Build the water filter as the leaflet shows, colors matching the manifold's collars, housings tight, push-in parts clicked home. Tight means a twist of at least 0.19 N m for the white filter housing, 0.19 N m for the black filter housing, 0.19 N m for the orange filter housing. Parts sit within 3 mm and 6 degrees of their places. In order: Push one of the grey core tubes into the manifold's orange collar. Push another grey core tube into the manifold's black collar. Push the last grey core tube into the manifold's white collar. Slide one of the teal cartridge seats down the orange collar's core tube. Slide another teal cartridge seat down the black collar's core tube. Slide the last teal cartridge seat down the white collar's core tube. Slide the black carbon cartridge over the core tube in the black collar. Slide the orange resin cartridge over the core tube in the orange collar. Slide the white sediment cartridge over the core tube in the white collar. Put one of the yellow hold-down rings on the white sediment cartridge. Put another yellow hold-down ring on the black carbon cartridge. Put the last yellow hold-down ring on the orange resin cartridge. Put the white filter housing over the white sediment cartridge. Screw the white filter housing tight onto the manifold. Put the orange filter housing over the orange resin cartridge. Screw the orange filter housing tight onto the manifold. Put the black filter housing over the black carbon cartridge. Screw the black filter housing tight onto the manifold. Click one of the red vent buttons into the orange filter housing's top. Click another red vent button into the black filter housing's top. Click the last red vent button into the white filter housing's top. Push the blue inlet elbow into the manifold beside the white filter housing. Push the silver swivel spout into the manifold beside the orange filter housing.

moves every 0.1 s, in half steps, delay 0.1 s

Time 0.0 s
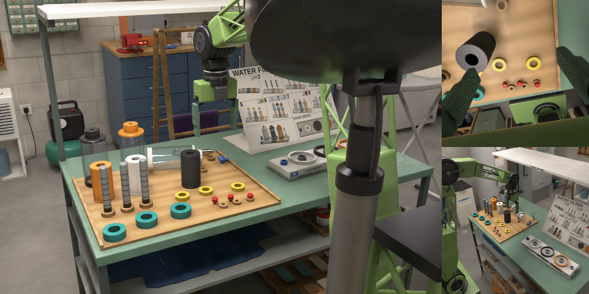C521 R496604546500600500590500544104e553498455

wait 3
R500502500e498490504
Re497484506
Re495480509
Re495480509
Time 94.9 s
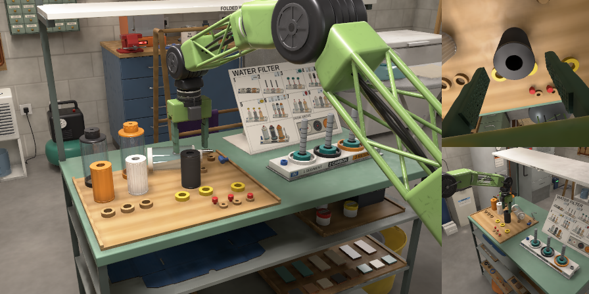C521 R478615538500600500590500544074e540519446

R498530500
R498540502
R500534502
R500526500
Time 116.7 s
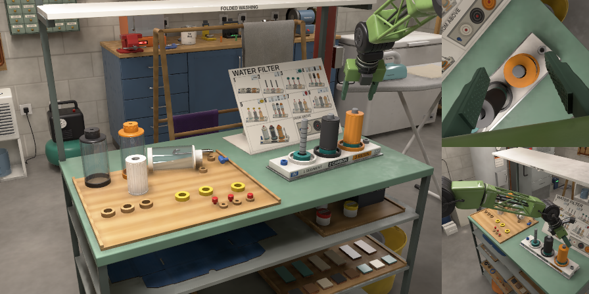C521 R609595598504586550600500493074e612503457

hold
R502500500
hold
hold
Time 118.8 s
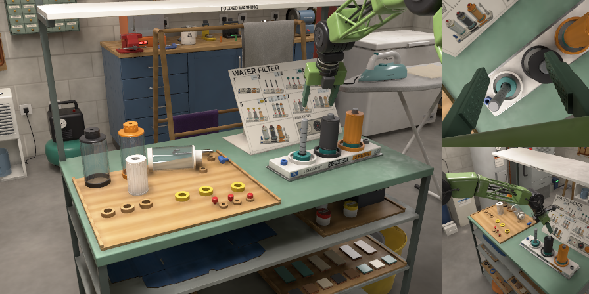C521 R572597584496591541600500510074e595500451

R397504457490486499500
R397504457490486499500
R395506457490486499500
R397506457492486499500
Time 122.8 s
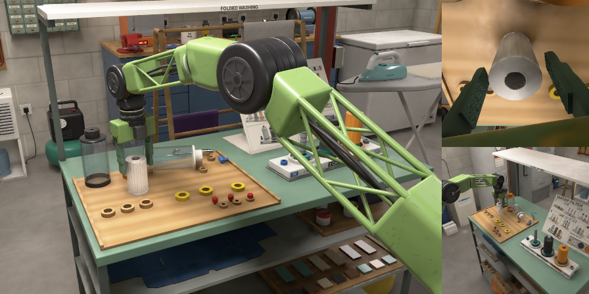C521 R441625528500600500575500566066e517539444

hold
hold
hold
hold
hold
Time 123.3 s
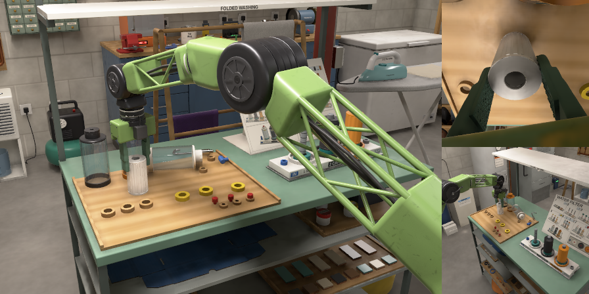C521 R441625528500600500575500566053e517539444

R500490500
R506478501
R531464511500504500500
R563454521500508500500
R586454529500510500500
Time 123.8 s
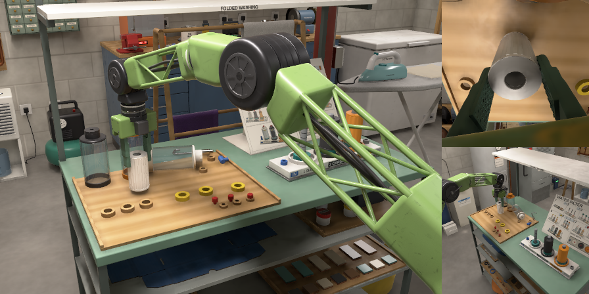C521 R444621529500600500576500565053e519537444

R598458532500512500500
R602462533500514500500
R602460535500514500500
R602462533500512500500
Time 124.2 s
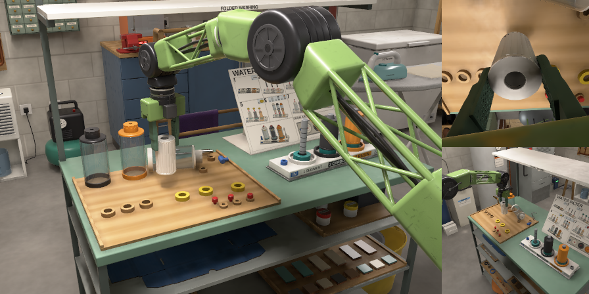C521 R464612536500600500582500558053e532525445

R602464533500512498500
R602460533500512498500
R600462536498512500500
R602462535500512500500
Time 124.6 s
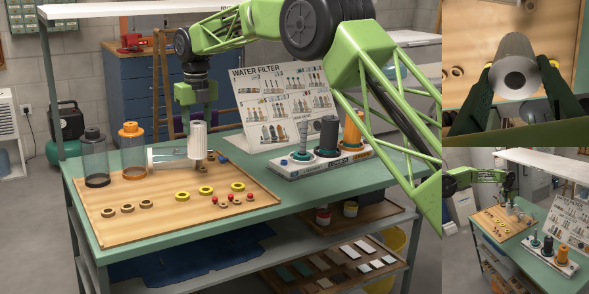C521 R488603544500600500587500549053e549515448

R602462533500514500500
R602462533500514500500
R602462535500512498500
R602462533500512498500
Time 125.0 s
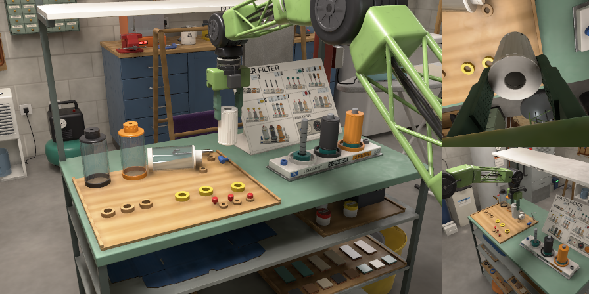C521 R507596551499600500591501541053e559511449

R600462534500512500500
R602462535500512500500
R602464533500512500500
R602468533500514500500
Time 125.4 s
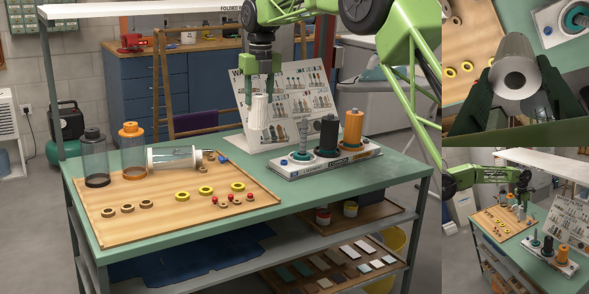C521 R529588558500600500594500533053e571508452

R604470535500514500500
R604478535500512498500
R600490534500512498500
R575508526500508500500
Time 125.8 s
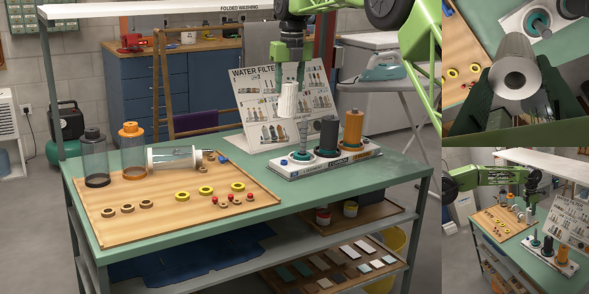C521 R551581565500600500597500524053e583507455

R548522517500506500500
R521518506
R508506501
hold
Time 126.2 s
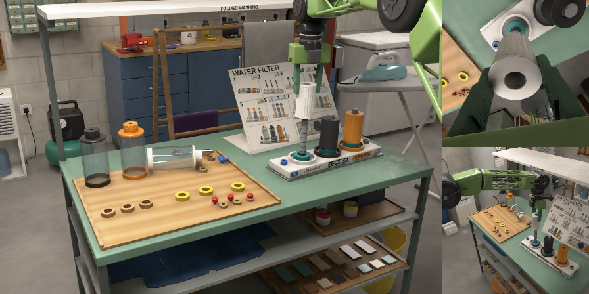C521 R563584569500600500598500519053e589508458

hold
R498508500
R498516500
R500524500
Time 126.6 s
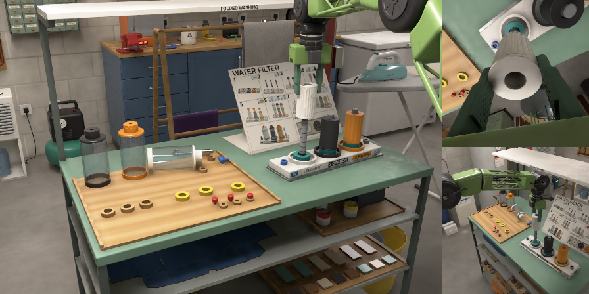C521 R563585569500600500598500519053e589508458

R500530498
R500548500
R500566500
R500576500
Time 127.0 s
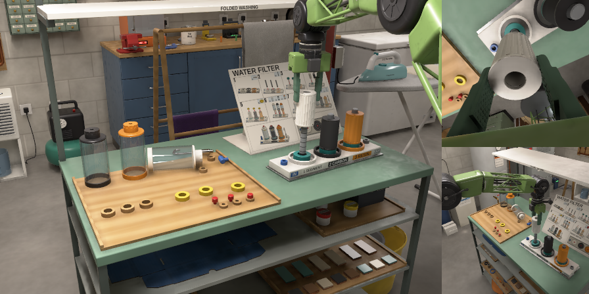C521 R563592569500600500598500519053e589509458

R500574500
R500570500
R500564500
R500544500
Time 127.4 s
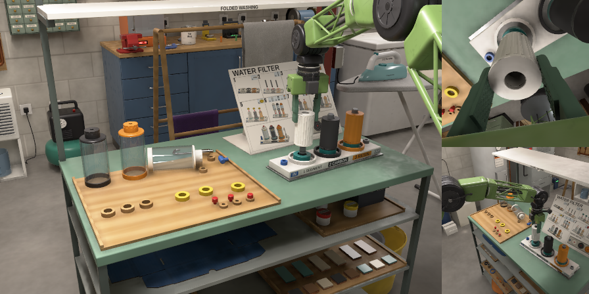C521 R563608569500600500598500519053e588513461

R500526500
R500510500
R500504500
hold
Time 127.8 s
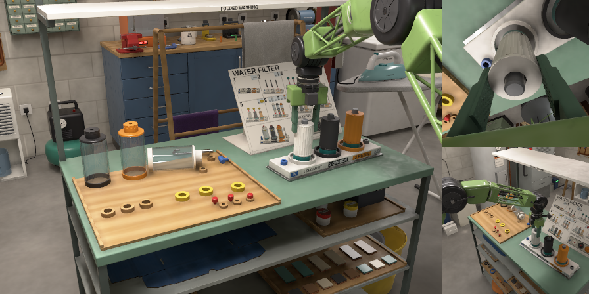C521 R563615569500600500598500519053e588514463

hold
R500502500500500500515
hold
hold
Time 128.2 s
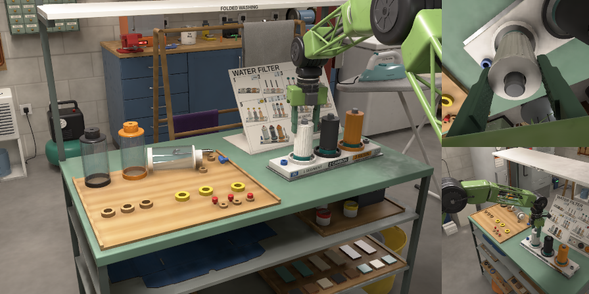C521 R563615569500600500598500519059e588514463

hold
R500488500
R500472500
R500452500
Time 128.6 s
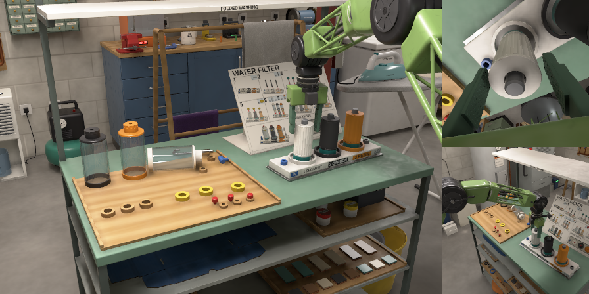C521 R563613569500600500598500519068e588514463

R500438500
R483438492500496500487
R455454473500492500500
R425478458500488500500
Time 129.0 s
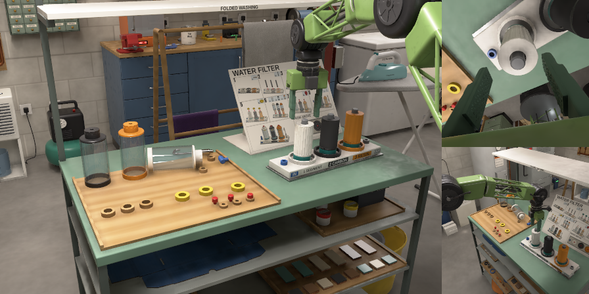C521 R561601568500600500598500521061e588511460

R410500447500486500500
R404516444500484500500
R402520444500484500500
R402522444500484500500
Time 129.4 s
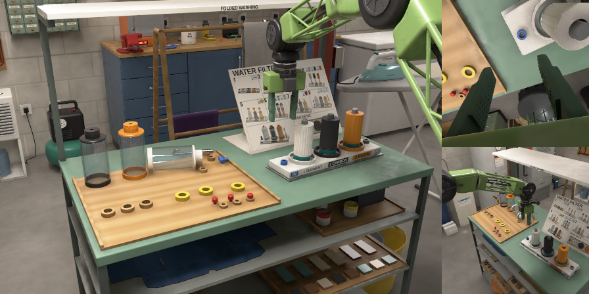C521 R539603555500600500594500533055e576505451

R401522442500484500500
R401522442498486500500
R402524444498486500500
R402530444500484500500
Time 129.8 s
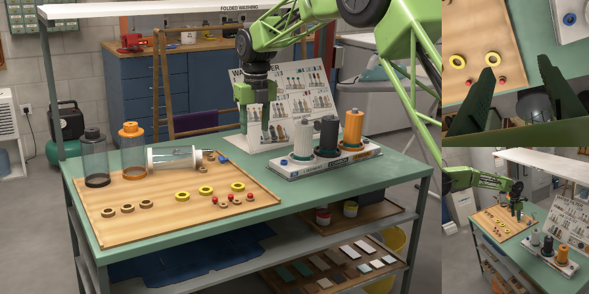C521 R518608543500600500590500543055e564504445

R404532444500484500500
R406536446500484502500
R408544447500484502500
R410550449500486500500
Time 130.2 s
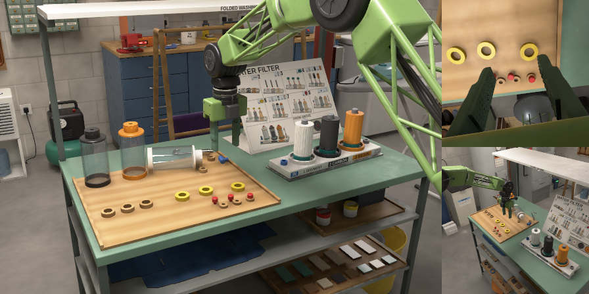C521 R497615531500600500584500554055e552506441

R412558451500486500500
R417564453500484500500
R420564452500484500500
R433564461498488500500
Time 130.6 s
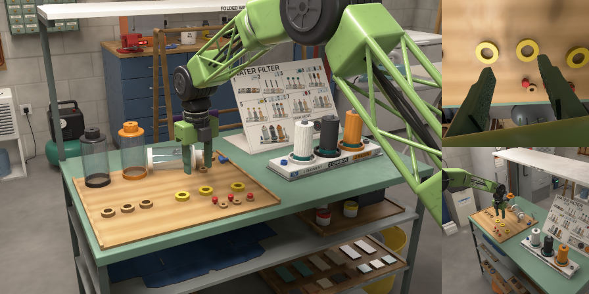C521 R481627522500600500579499562055e542510439

R457558474500492502500
R479540488500496502500
R491518495
hold
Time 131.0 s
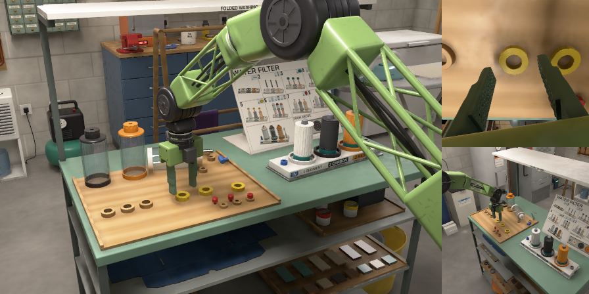C521 R473637517500600500575500566055e535515438

hold
hold
hold
R500514500
R500528502
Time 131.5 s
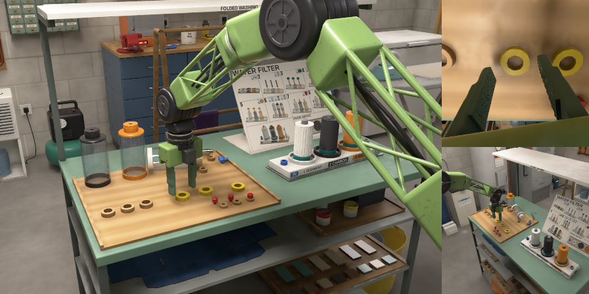C521 R473638517500600500575500566055e534516439

R500532502
R500522500
R500512500
R500506500
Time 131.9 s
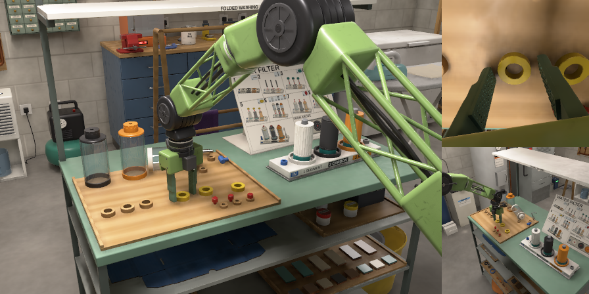C521 R473643518500600500575500566055e533518440

hold
R500500500500500500472
hold
hold
